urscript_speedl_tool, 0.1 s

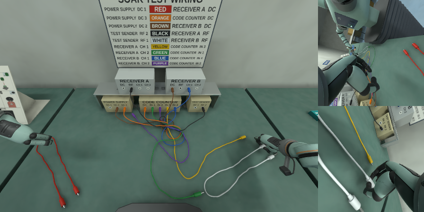R 473 537 246, 32 94 14, -40 0 92, 2, tips 15 28 90, 15 48 92, 6 37 54. L -352 353 184, 12 94 32, -94 0 34, 8, tips 15 -25 90, 14 -55 92, 5 -36 62. Base. Head 0 39. Camera 554, 0 73 68, 100 0 0

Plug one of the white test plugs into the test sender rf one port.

speedl(in_tool([-0.015, 0.026, -0.100, -0.06, 0.06, -0.23]), a=5) # right
rq_move(255) # right
set_thumb([0.007, 0.044, -0.030]) # right
set_index([0.008, -0.031, -0.031]) # right
set_middle([0.000, 0.000, 0.000]) # right
speedl(in_tool([0.000, 0.000, 0.000, 0.00, 0.00, 0.00]), a=5) # left
rq_move(228) # left
set_thumb([0.000, 0.000, 0.000]) # left
set_index([0.000, 0.000, 0.000]) # left
set_middle([0.000, 0.000, 0.000]) # left
set_base([0.000, 0.000, 0.00])
set_head([0.00, 0.00])
